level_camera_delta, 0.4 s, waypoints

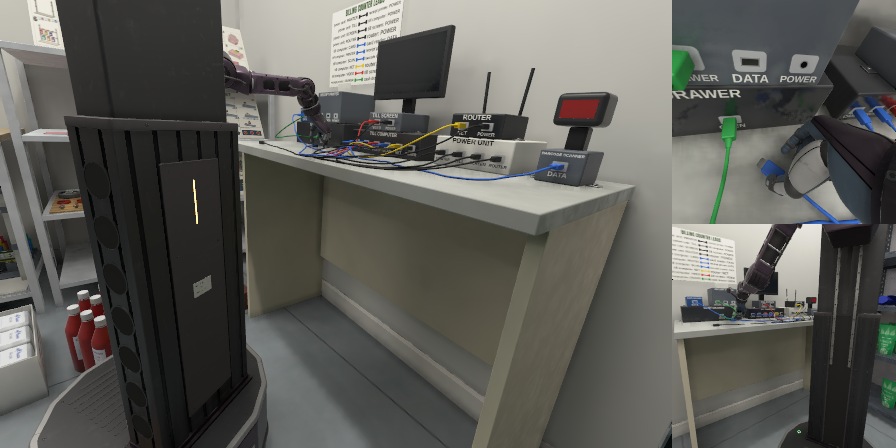R -62 70 1180, -25 88 40, 97 26 3, 19, tips 13 18 104, 12 63 106, 6 37 62, -8 34 55, -18 33 50. Base. Camera 939, 2 31 95, 100 -6 0

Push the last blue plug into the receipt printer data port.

R501493499501500500498t500500500i501497500m500500500r500499498l500500500 B500500500
